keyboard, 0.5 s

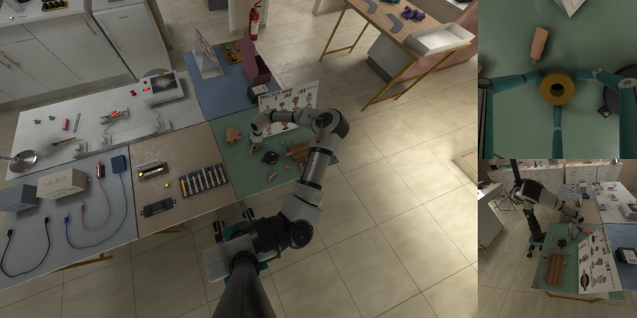R 104 991 508, 0 100 0, 55 0 -83, 66, tips 0 -39 200, 35 20 200, -34 20 200. Base. Camera 1003, 0 92 40, 100 0 0

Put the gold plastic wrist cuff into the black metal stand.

> r4 x29 thumb 0 9 0 index -7 -3 0 middle 7 -3 0
